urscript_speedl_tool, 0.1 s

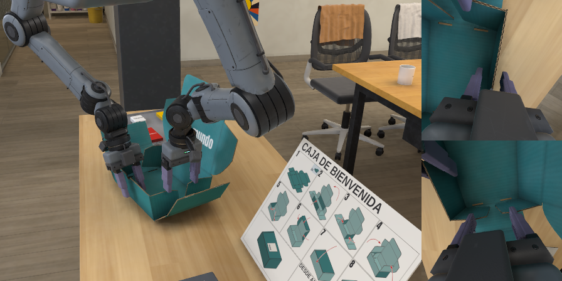R -70 610 1061, -4 99 9, 82 -2 57, 73. L -204 658 1099, 28 93 -23, -82 11 -56, 40. Base. Camera 706, 1 42 91, 100 -2 0

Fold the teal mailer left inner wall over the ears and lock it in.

speedl(in_tool([0.000, 0.000, 0.000, 0.00, 0.00, 0.00]), a=5) # right
rq_move(55) # right
speedl(in_tool([-0.005, -0.018, -0.178, -0.25, -0.01, -0.09]), a=5) # left
rq_move(146) # left
set_base([0.000, 0.000, 0.00])
